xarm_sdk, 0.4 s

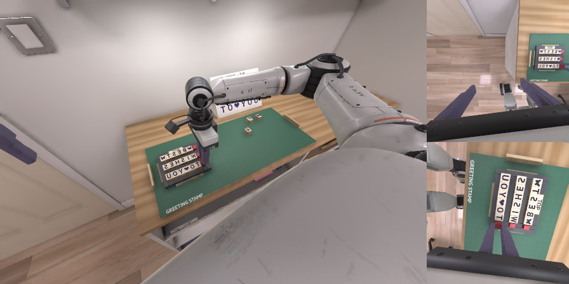R 410 -198 61, -1 0 -100, 99 -15 -1, 17. L 440 199 297, 0 0 -100, 0 -100 0, 128. Base. Camera 135 -46 492, 55 -39 -74, -58 -82 0
right.set_servo_cartesian([409.8, -198.3, 61.4, -179.7, 0.0, 81.3])
right.set_gripper_position(112)
left.set_servo_cartesian([440.0, 199.5, 297.3, 180.0, 0.0, 0.0])
left.set_gripper_position(850)
base.move(0.0, 0.0, 0.0)

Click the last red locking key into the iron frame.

right.set_servo_cartesian([409.7, -198.2, 36.4, -180.1, 0.2, 81.3])
right.set_gripper_position(66)
left.set_servo_cartesian([440.1, 199.4, 297.2, 180.0, 0.0, 0.0])
